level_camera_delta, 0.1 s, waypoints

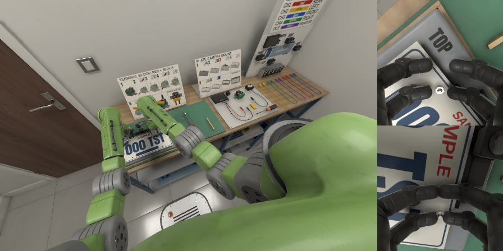R -222 704 429, -7 100 -5, -57 0 82, 0, tips 18 -8 130, 18 5 130, -18 11 131, -18 -11 130. L -389 704 373, -8 100 3, 24 0 97, 17, tips 18 17 130, 18 -16 131, -18 -17 130, -18 17 131. Base. Camera 759, 0 82 57, 100 0 0

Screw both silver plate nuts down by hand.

R497502513500584500500t500501499i500498499m500496498r500503499 L500500500500499501499t500499501i500500500m500499501r500500500 B500500500
